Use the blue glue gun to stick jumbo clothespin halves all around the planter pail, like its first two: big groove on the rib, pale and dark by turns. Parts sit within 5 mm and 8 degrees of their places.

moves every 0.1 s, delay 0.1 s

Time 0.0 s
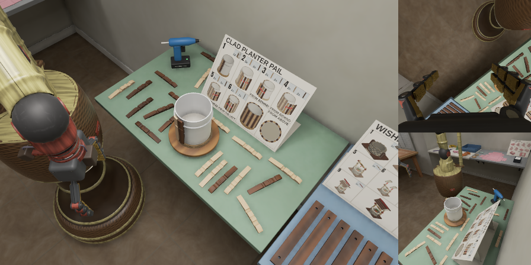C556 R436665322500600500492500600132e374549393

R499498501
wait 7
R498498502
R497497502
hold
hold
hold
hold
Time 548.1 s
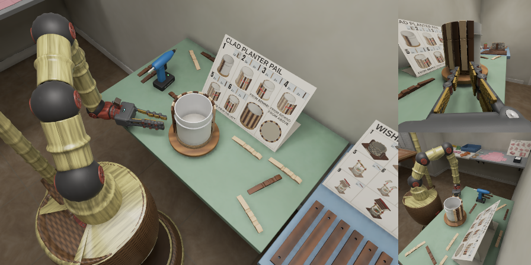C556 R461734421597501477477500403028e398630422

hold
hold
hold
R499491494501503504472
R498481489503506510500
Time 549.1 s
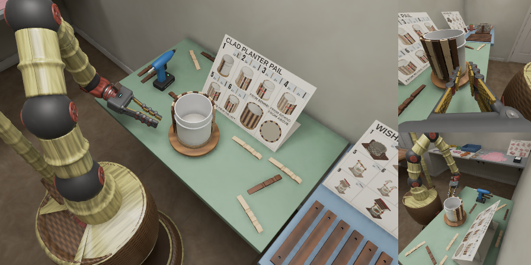C556 R458716411583538460456500410016e406600397

R500451474518521527500
R506458480520522528500e521466410
R515470490522521526500
R521480499523521524500
R525487504525520521500
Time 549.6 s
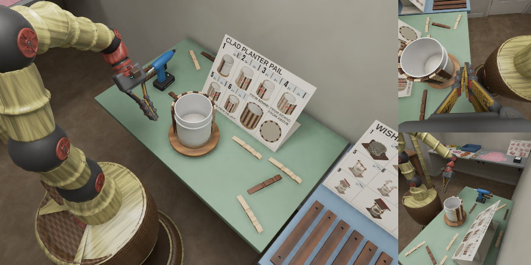C556 R462697401538584461427500432000e418577348

R527489506526519519500
R527492505526518516500
R523500505522516511500
R516508504516512507500
R506515503508508503500
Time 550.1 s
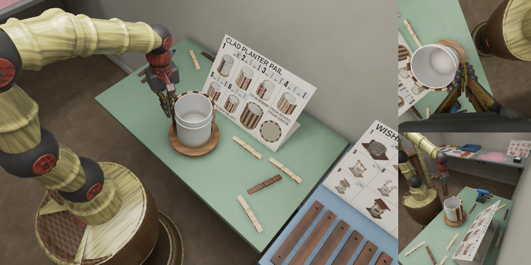C556 R475694405501600495409499459000e416576336

R500517503503506500500
R497512503500506499500
R497505504500508499500
R497500505500510499500
R498499506500511500500
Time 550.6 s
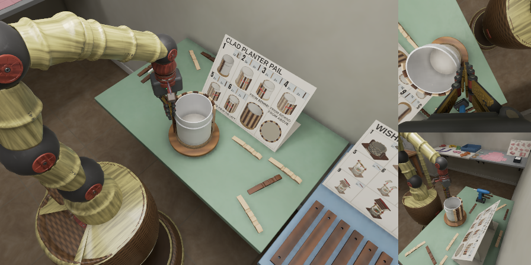C556 R475700407500600500404500471000e418577338

R498499509500513500500
R498499511501516500500
R499499512501518500500
R499498512501518500500
R500498512500518500500
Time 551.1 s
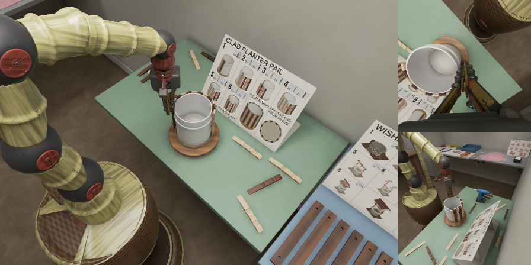C556 R474701413500600500400500499000e420577341

R501499511500517500500
R502499509501514500500
R501499506501511500500
R500498503500507500500
R500497501500503500500
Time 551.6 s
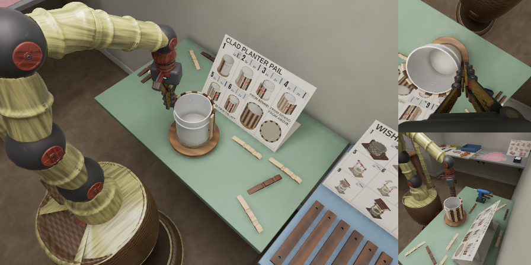C556 R475701419500600500403500524000e423577345

R500496499
R500491498
R501482497
R505473499
R514467506
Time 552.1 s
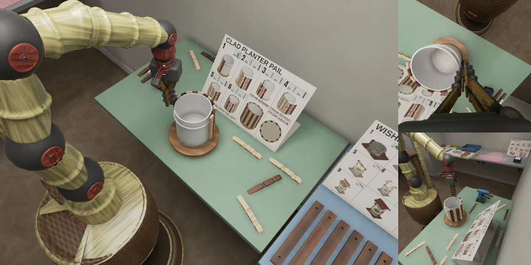C556 R475696419500600500403500526000e422577344

R524466513
R535468520
R541470523
R542472523
R537474520
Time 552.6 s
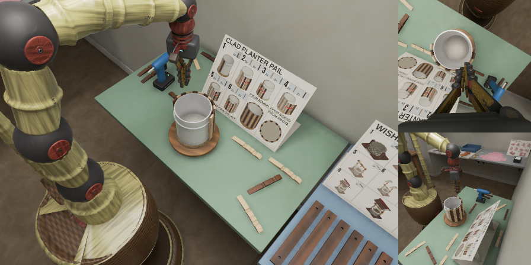C556 R488681426500600500403500526000e427577349

R527481514
R517487508
R507494503
hold
hold
